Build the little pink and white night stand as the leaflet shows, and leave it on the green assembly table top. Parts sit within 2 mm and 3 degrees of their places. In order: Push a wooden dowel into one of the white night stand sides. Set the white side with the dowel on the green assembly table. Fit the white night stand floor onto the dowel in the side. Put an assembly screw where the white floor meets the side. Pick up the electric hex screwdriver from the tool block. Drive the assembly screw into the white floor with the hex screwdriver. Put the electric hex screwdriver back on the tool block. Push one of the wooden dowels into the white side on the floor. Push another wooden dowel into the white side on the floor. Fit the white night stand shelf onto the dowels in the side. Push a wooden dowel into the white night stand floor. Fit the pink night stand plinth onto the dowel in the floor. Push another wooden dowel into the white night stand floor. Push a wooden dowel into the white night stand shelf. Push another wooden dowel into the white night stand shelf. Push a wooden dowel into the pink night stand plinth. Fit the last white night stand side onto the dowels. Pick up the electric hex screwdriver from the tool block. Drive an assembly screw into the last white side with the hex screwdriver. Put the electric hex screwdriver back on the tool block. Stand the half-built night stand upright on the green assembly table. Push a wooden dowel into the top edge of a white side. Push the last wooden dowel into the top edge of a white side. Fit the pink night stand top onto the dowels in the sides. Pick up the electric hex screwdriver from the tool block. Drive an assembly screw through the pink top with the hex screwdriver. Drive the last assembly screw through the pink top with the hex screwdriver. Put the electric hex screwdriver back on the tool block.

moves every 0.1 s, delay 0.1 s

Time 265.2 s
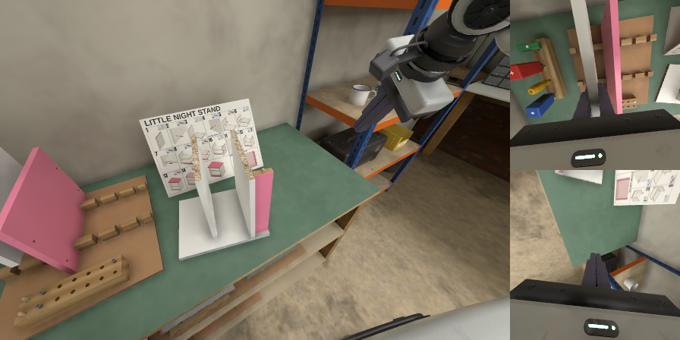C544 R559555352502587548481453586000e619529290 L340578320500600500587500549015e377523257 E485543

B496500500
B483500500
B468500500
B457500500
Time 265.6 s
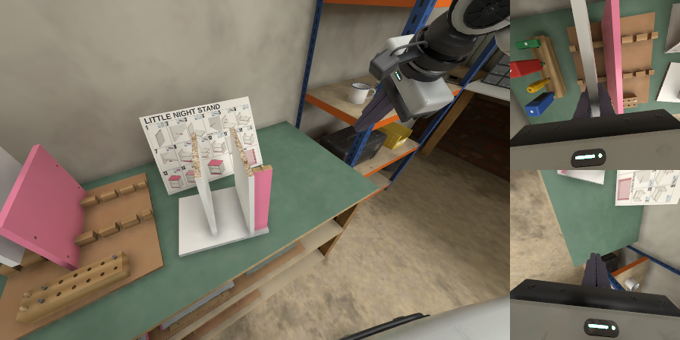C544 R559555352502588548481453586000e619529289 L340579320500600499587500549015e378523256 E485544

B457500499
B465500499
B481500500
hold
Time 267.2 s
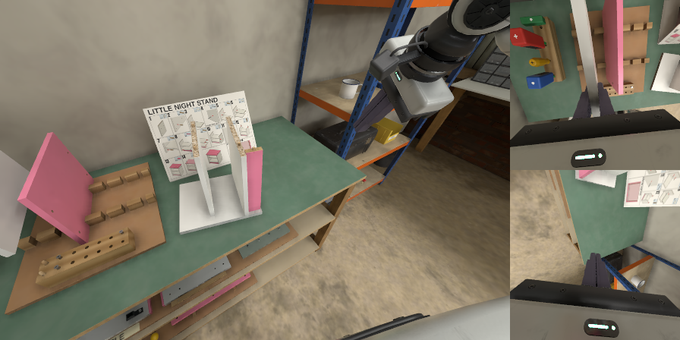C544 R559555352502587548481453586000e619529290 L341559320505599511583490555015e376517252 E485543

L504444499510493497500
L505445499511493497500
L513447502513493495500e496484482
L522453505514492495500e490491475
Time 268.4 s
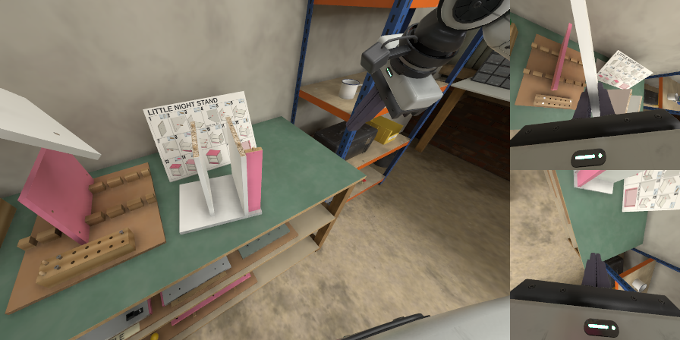C544 R552554353496590544485456589032e616528294 L386531333508574567550439561015e365519226 E485543

R478498504497500507540 L551504517513493494500e499505500
R478499504497500507540 L551504517512493495500e500503505
R478499505496501507540 L551505517513493495500e502502511
R477499505496501507540 L551506517513493495500e504501517
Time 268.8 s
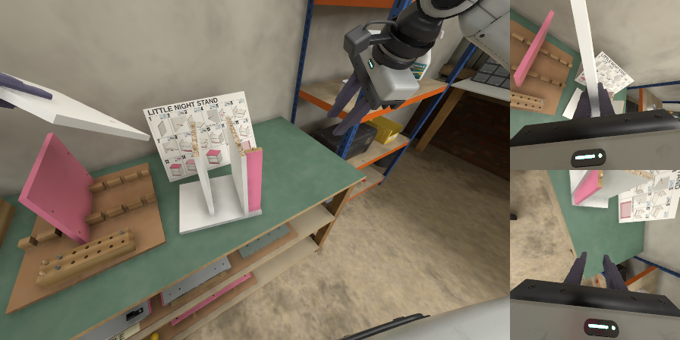C544 R542554355487591539491460591070e611528299 L408535341504560580538425554015e365521228 E485543

R477498504497500507540 L550506516513493495500e506500523
R478498504497500507500 L550507515513493495500
R478498505497501507500 L550509514514493495500
R478498505496501507500 L548512514514493495500
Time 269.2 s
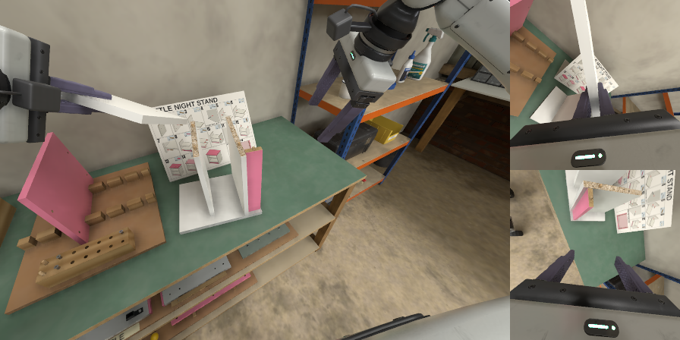C544 R533553357479591535495463593099e606528303 L427538347497545589527415544015e370522242 E485543

R478498504496501507500 L546514514514493494500
R478498504497500507500 L545515513515492494500e532528553
R478498504497500506500e496501504 L545517512516492494500e539546553
R477498505496501507500e488500508 L544518511516492494500e547559546
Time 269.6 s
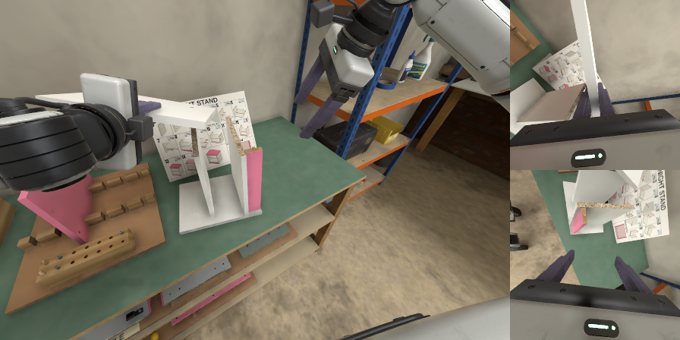C544 R522553359469590529499469595099e601528307 L449548353486524596512404525015e384535266 E485543

R477498505496501507500 L541519510515492494500e553565535
R477498504497500507500 L540519510515492495500e555565523
R478497504497501507500 L538520508515493495500e555560511
R478497504496501507500 L534521506514494496500e551554501
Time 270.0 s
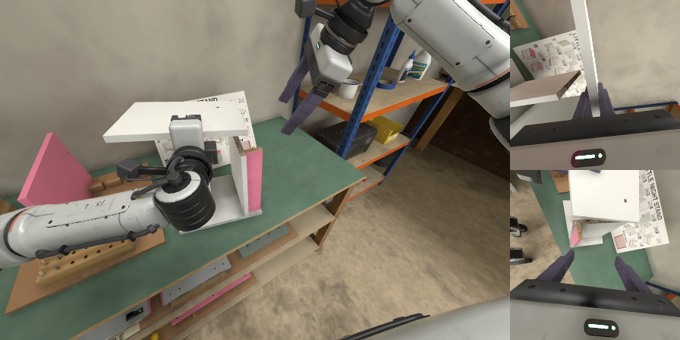C544 R511552362460588524504476597099e595529311 L466558357474505596501400506015e408563277 E485543

R478497505496500506500 L522519503509496498500e535542493
R478497505497500506500 L510516501e516528489
R477497504497501507500 L502507500
R477497504497501507500
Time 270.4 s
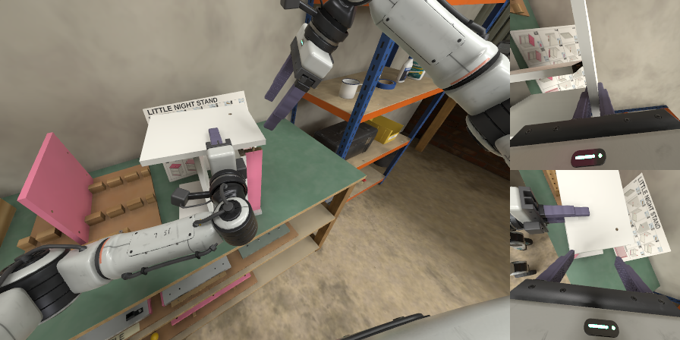C544 R503551364452586519506481598099e590530314 L470565358472502596499400502015e418576274 E485543

R478497505497501507500 L500496499502500501500
R478497505496501507500
R477497504496501507500 L500498500502500501500
R478497504497501507500 L500498500
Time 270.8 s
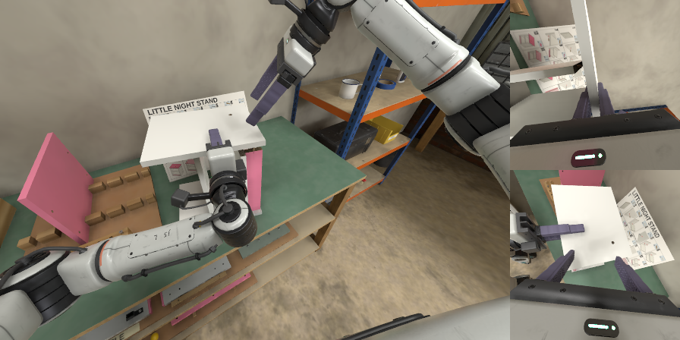C544 R492550366443581515509488599099e583531316 L470564358472501596499400501015e418576274 E485543

R478497505497501507500 L500498500502500502500
R478497505497500507500
R478497505496501507500
R478497504496501507500
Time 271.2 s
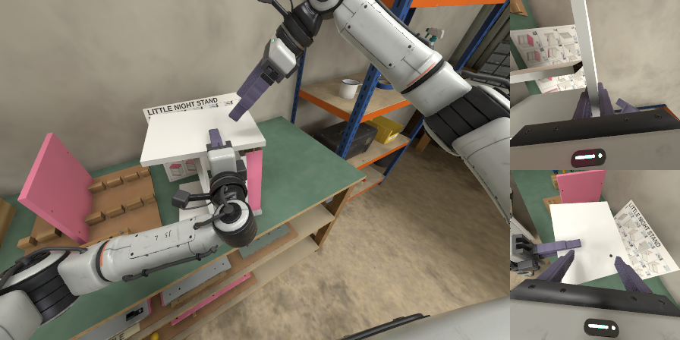C544 R483549368436576511511494599099e577533318 L470564358472500596500400500015e418576274 E485543

R478497504497501507500
R481497504497501506500
R488498503
R495499501500500501500
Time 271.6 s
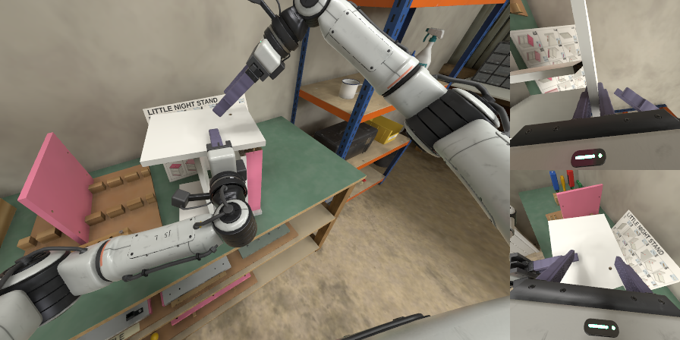C544 R475548370430571508512500599099e572534320 L470564358472500596500400500015e418576274 E485543

hold
hold
hold
L500498499
R498503499500500501460 L500500499502499501500
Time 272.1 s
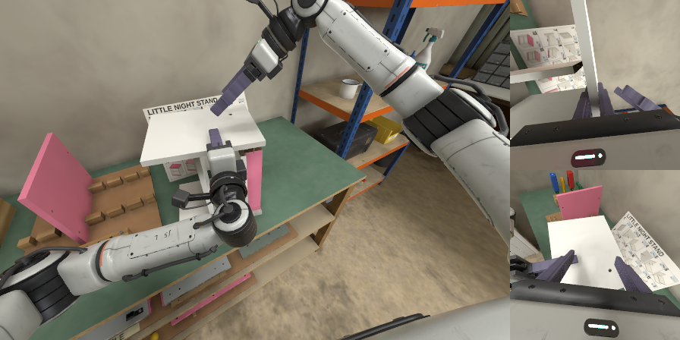C544 R475548370430571509512500599099e572534320 L470564358472500596500400500015e418576274 E485543

R493509500500500501460 L499504500e503507496
R490514501500500500460 L499507501e503511493
R489515501 L499507501e502511493
R490515501500500500460e496503501 L500507500e503510493
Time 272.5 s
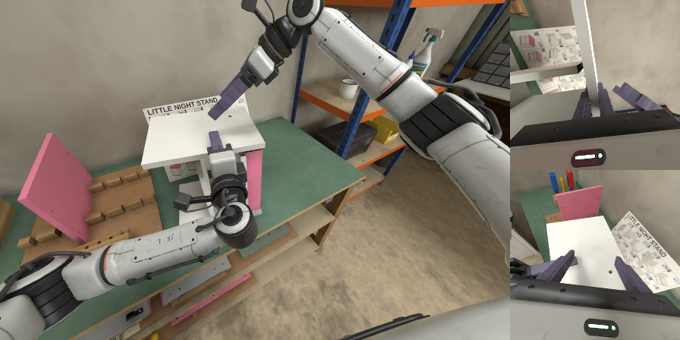C544 R472552370430571509512500599082e570537320 L470567359471500596500400500015e419580271 E485543

R492514501500500500460 L501507499e503510493
R494513500500500500460 L501507499501500500500
R495512500500500500460
R497511500500500500460
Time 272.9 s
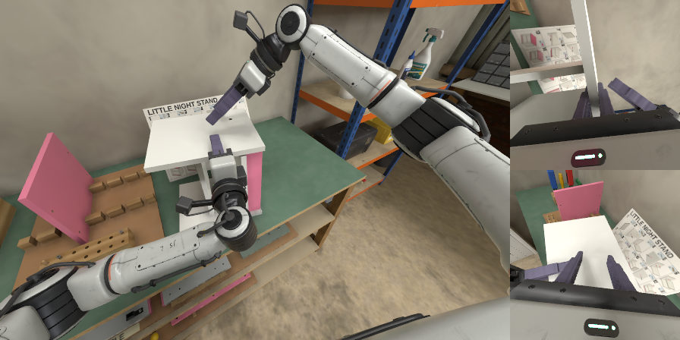C544 R468558371430571508512500599049e569539320 L470569359471499596500400499015e420582270 E485543

R499511500500500500462
R500509500
hold
hold
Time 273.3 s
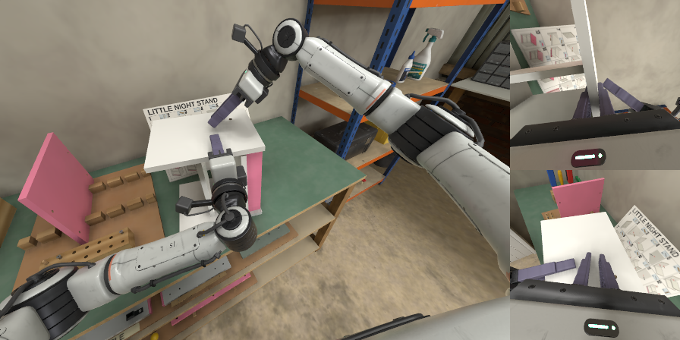C544 R468562371430571508512500599015e569541320 L470568359471499596500400499015e420582270 E485543

hold
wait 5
R500500501
hold
hold
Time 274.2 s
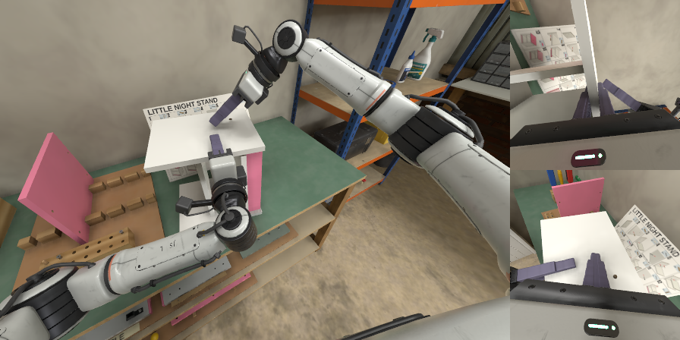C544 R468562371430571508512500599000e569541320 L470568359471499596500400499015e420582270 E485543

hold
R500506500 L500507500e502505496
R500512500 L500509500e504509493
R501514501 L500511500e504510492
R500514502 L500513500e504510492
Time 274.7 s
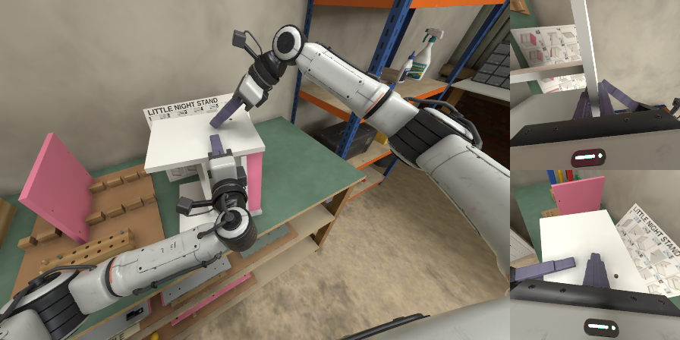C544 R468565371430570509512500599000e570543320 L470569359471499596500400499015e421585268 E485543

R500518502 L500515500e504510492
R501522501 L500516500e503510492
R502522501 Le502508493
R502522501498500497500
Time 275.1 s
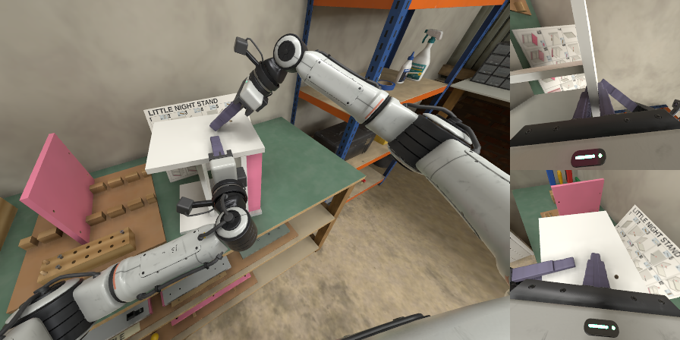C543 R467566372428568510512499599000e571544320 L470570360471499596500400499015e422587267 E485543

hold
hold
R502523502 L500515500
L500516500e503510492
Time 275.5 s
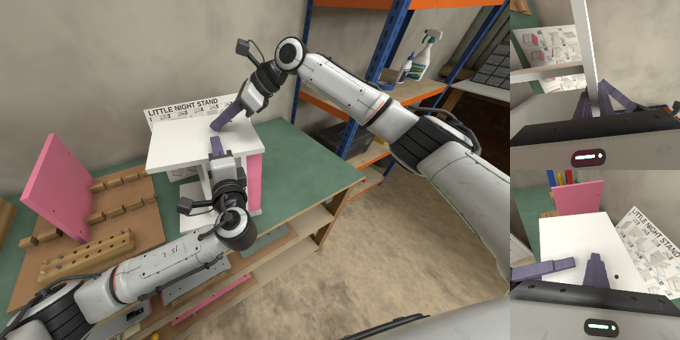C543 R467566372427567510512498599000e571545320 L470570360471499596500400499015e422588267 E485543

R502524501 L500517500e505513489
R502525501 Le504512489
hold
hold
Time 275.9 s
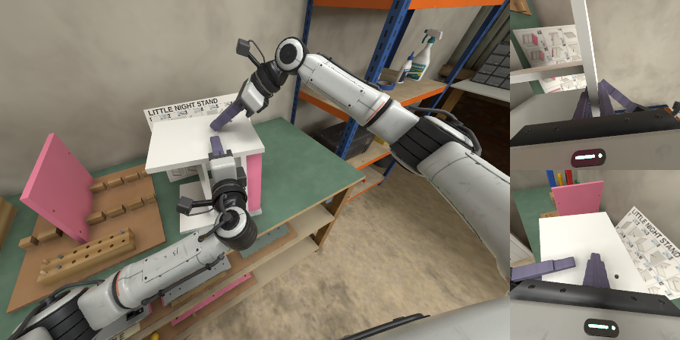C543 R467566372426567510512498599000e571545320 L470570360471500596500400500015e423590265 E485543

hold
R502507502 L500508500e504507493
R504490501 L500501500500499500521e507509492
R511478498500502494500 L500499499e506506495
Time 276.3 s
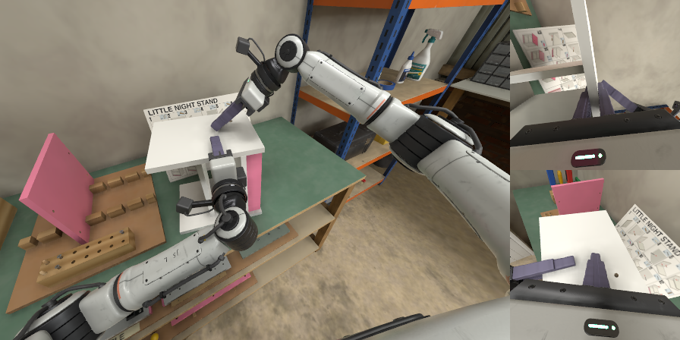C544 R469563371430570509512500599000e571542319 L470569358471500596500400500015e425592262 E485543

R524472492503504492500 Le503501498
R540482488505506489500
R549493486506508487500
R553498485506508486500
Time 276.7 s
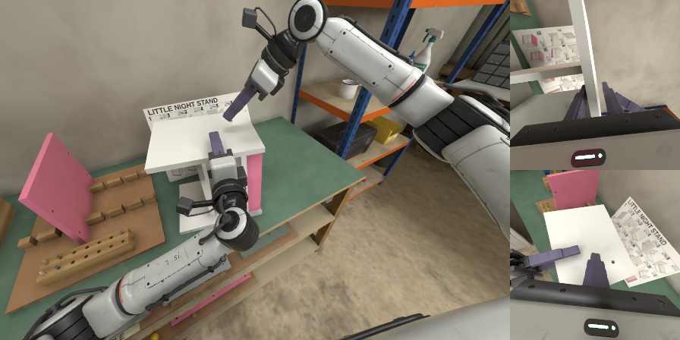C544 R484556366442579520520491597000e581535317 L470569358471499596500400499036e426592262 E485543

R553499484506508485500
R553498484506508485500 L500501500
R554498484506508485500e528487485 L501501497
R554497484506508485500e527488484 L507501478
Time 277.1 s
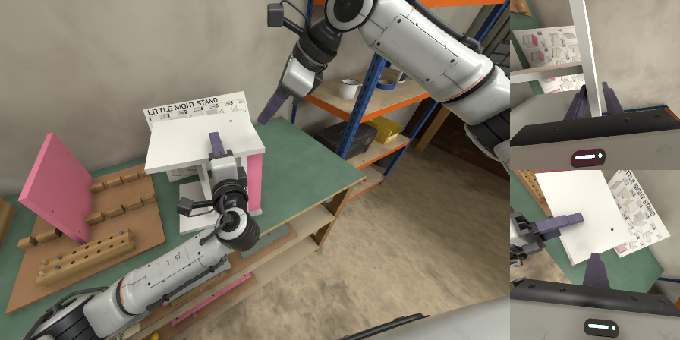C544 R507555359463586534529475593000e595530311 L470569358471499596500400499036e426593262 E485543

R554497484506508485500e524490484 L513501457
R554496484506508485500e524492483 L515500448
R551496485506508486500 L514500450499500501539e514519475
R531498490503505491500 L503498465494500506500e510515479
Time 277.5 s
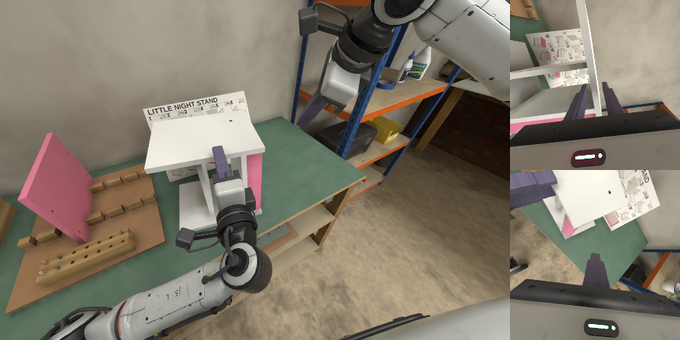C544 R530553353486587547533460585000e605526303 L476569338471500596501400500036e429599254 E485543

R511500496 L490495482490500511500e499503494
L482495494488500514500e492496505
L481495497487501514500e493495507
L483494496487501514500e501500501
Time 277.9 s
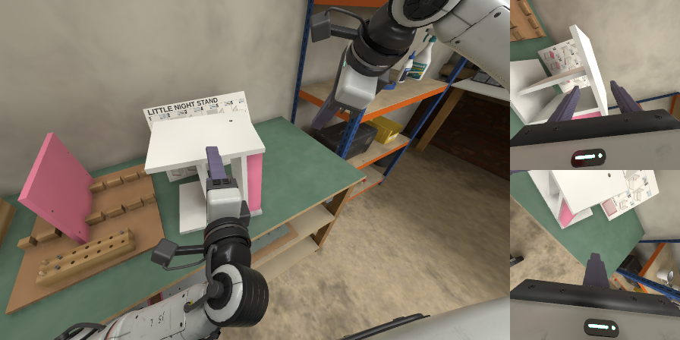C544 R533553352490588547533458585000e606526303 L470567333471511595519403517075e428599253 E485543

L482494495487500514500e509504495
L482495495487500514500e514506493
L482494496487500514500e517506495
L482494496487500514500e519504497
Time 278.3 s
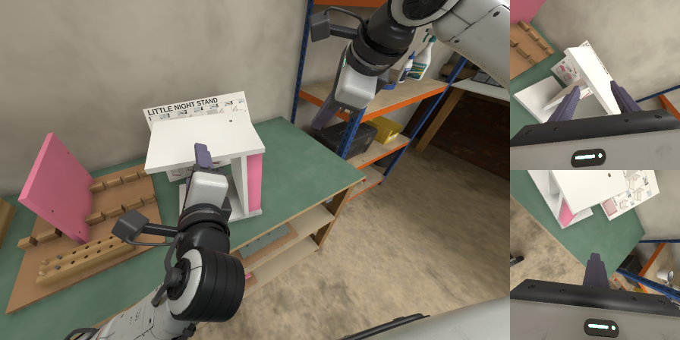C544 R533553352490588547533458585000e606526303 L462564331468524592539415535075e433601251 E485543

L481494495487501514500e520503498
L481494495488501514500e520501500
L479494496488500514500e521500501
L475495497487500514500e519498502
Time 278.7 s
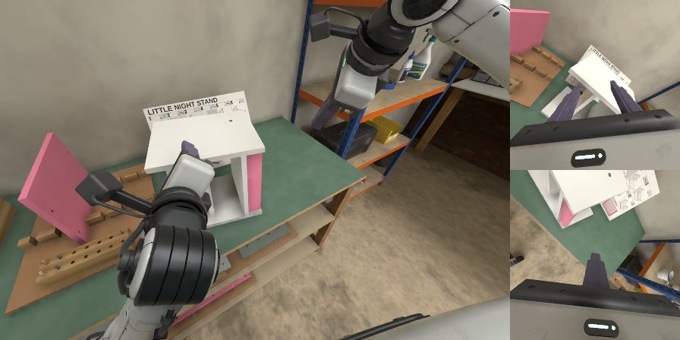C544 R533553352490588547533459585000e606526303 L452561329463535586557436551075e442601251 E485543

L474496498488500513500e515497503
L483498499493500509500e509498502
L494499500
L499500500
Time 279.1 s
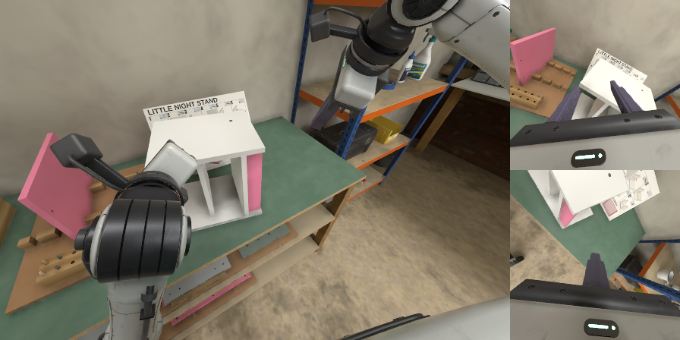C544 R533553352490588547533459585000e606526303 L446561328459539583564447556075e446601252 E485543

L500500500500499500500
hold
hold
L478501502495500505500e502500499
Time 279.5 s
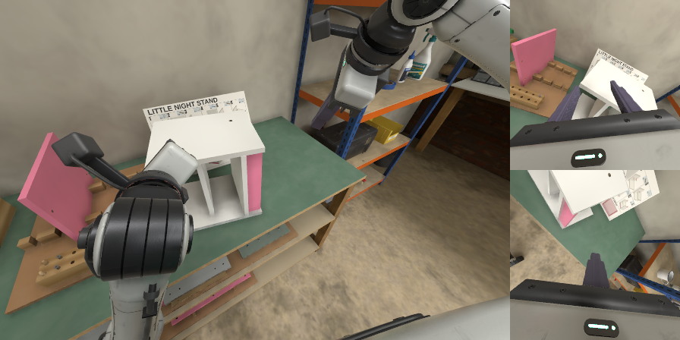C544 R533553352490588547533458585000e606526303 L446561328459539582563447557075e446601252 E485543

L456502504489500510500e494498503
L447504507489499510500e490498504
L445505509491499509500e489499502
L445507510492499507500e482499502
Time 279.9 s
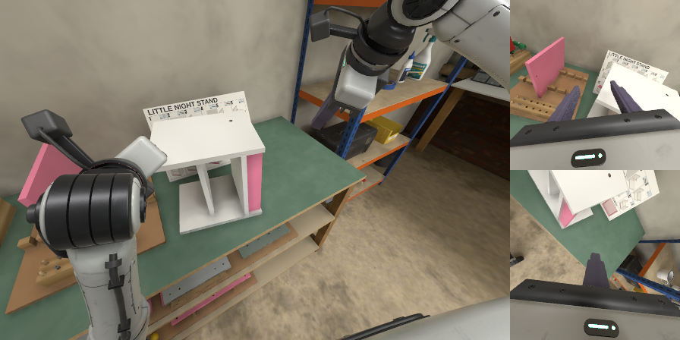C544 R533553352490588547533458585000e606526303 L422562332452546575569468565075e443600253 E485543

L445507510493498506500e474497503
L445508511493498506500
L446508511493498505500
L446508510494498505500
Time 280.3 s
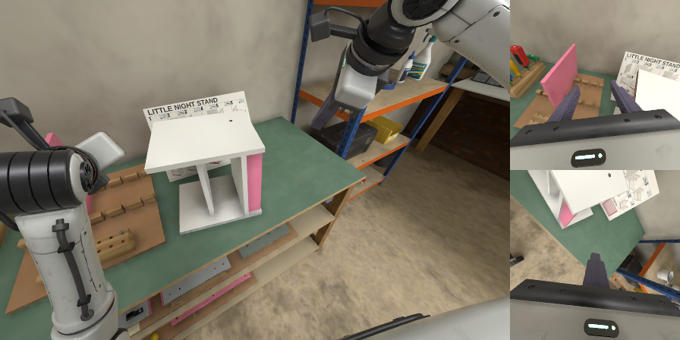C544 R533553352490588547533458585000e606526303 L401566336447549569570479569075e431599255 E485543

L445507508494498506500
L445506503493499505500
L446505498492501505500
L446502491492502505500e466492493
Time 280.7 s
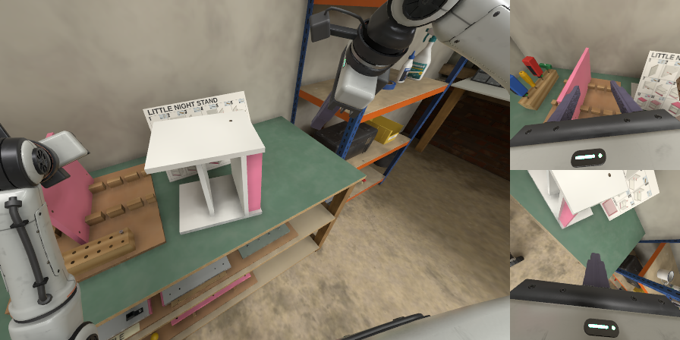C544 R533553352490588547533459585000e606526303 L374569337442553562571494571075e419596254 E485543

L448501484492502504500e465492490
L451499477492503503500
L454498471491504502500
L457496466491505502500e466490480
